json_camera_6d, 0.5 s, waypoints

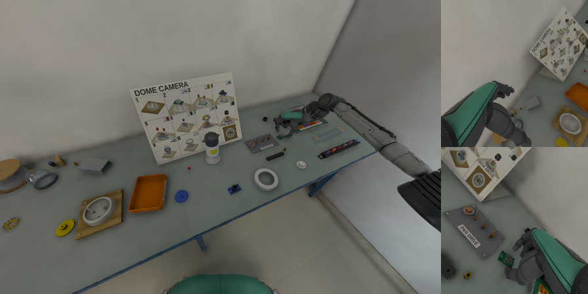R 284 -66 670, 0 67 74, -62 -58 53, 23, tips 15 20 124, 15 73 125, 6 43 74, -10 40 66, -21 39 59. L -445 -45 240, 0 68 73, 0 73 -68, 96, tips 15 12 123, 21 -106 124, 4 -106 125, -13 -107 122, -28 -104 102. Base. Head 0 32. Camera 1179, 0 -68 -74
{"right": {"position": [0.284, -0.066, 0.670], "rotation": [-0.787, 0.457, -0.413, -0.616, -0.584, 0.528], "gripper": 0.023, "thumb": [0.015, 0.020, 0.124], "index": [0.015, 0.073, 0.125], "middle": [0.006, 0.043, 0.074], "ring": [-0.010, 0.040, 0.066], "little": [-0.021, 0.039, 0.059]}, "left": {"position": [-0.445, -0.045, 0.240], "rotation": [1.000, 0.000, -0.001, 0.000, 0.735, -0.678], "gripper": 0.096, "thumb": [0.015, 0.012, 0.123], "index": [0.021, -0.106, 0.124], "middle": [0.004, -0.106, 0.125], "ring": [-0.013, -0.107, 0.122], "little": [-0.028, -0.104, 0.102]}, "base": [0.000, 0.000, 0.000], "head": [-0.001, 0.563]}

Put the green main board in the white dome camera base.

{"right": {"position": [0.284, -0.059, 0.678], "rotation": [-0.787, 0.458, -0.413, -0.616, -0.584, 0.528], "gripper": 0.023, "thumb": [0.015, 0.020, 0.124], "index": [0.015, 0.073, 0.125], "middle": [0.006, 0.043, 0.074], "ring": [-0.010, 0.040, 0.066], "little": [-0.021, 0.039, 0.060]}, "left": {"position": [-0.445, -0.045, 0.240], "rotation": [1.000, 0.000, -0.001, -0.001, 0.735, -0.678], "gripper": 0.096, "thumb": [0.015, 0.012, 0.123], "index": [0.021, -0.106, 0.124], "middle": [0.004, -0.106, 0.125], "ring": [-0.013, -0.107, 0.122], "little": [-0.028, -0.104, 0.102]}, "base": [0.000, 0.000, 0.000], "head": [0.000, 0.563]}
